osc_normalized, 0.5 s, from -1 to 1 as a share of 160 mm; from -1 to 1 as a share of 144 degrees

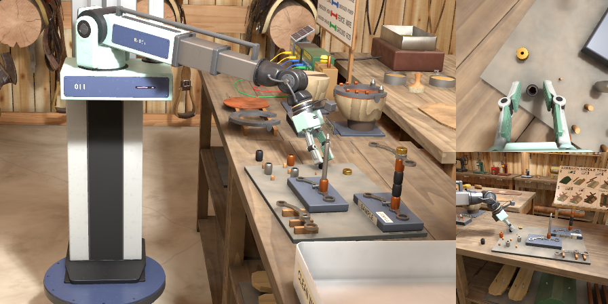R 557 615 45, 41 35 -84, 65 -76 0, 38. Camera 2501 75 713, -94 13 -32, 13 99 4

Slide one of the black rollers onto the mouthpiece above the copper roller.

[-0.001, 0.000, -0.027, 0.000, 0.000, 0.000, 0.99]
